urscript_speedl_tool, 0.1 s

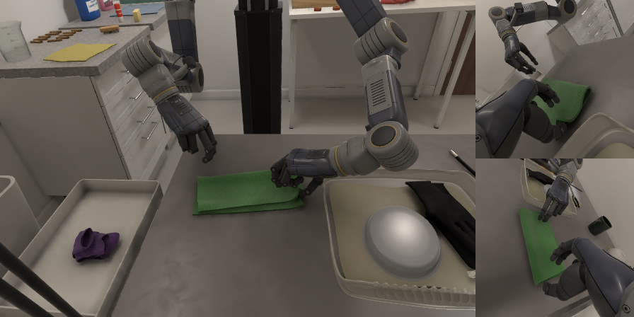R -123 415 590, 1 100 0, 75 -1 -66, 43, tips 15 18 125, 24 76 126, 6 76 126, -10 40 66, -21 39 59. L 87 477 520, -31 94 11, 83 33 -45, 40, tips 15 -19 124, 24 -74 125, 6 -74 125, -10 -40 66, -21 -39 60. Base. Camera 1267, -5 60 80, 100 8 0

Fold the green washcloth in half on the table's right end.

speedl(in_tool([0.000, 0.000, 0.000, 0.00, 0.00, 0.00]), a=5) # right
rq_move(140) # right
set_thumb([0.000, 0.000, 0.000]) # right
set_index([0.000, 0.000, 0.000]) # right
set_middle([0.000, 0.000, 0.000]) # right
set_ring([0.000, 0.000, 0.000]) # right
set_little([0.000, 0.000, 0.000]) # right
speedl(in_tool([0.001, -0.031, 0.007, 0.00, 0.00, 0.00]), a=5) # left
rq_move(149) # left
set_thumb([0.000, 0.000, 0.000]) # left
set_index([0.000, 0.000, 0.000]) # left
set_middle([0.000, 0.000, 0.000]) # left
set_ring([0.000, 0.000, 0.000]) # left
set_little([0.000, 0.000, 0.000]) # left
set_base([0.000, 0.000, 0.00])
